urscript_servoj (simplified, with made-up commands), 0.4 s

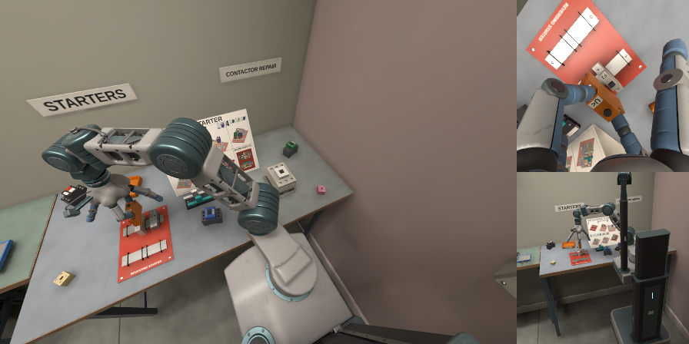R joints -12 -46 29 77 -6 71 63, 449 433 151, 0 7 -100, 100 2 0, 38, tips 0 -28 156, 109 0 150, 0 29 157, -98 0 156. Torso joints 590. Base. Camera 10 133 697, 58 -25 -78, -40 -92 0
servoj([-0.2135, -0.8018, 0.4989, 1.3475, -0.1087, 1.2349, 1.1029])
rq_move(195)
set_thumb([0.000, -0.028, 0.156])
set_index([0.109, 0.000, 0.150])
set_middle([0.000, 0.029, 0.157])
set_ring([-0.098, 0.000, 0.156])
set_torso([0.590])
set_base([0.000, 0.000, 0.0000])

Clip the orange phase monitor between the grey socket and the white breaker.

servoj([-0.1868, -0.8442, 0.5433, 1.4347, -0.0593, 1.0958, 1.0685])
rq_move(218)
set_thumb([0.000, -0.002, 0.144])
set_middle([0.000, -0.012, 0.130])
set_ring([-0.097, 0.000, 0.156])
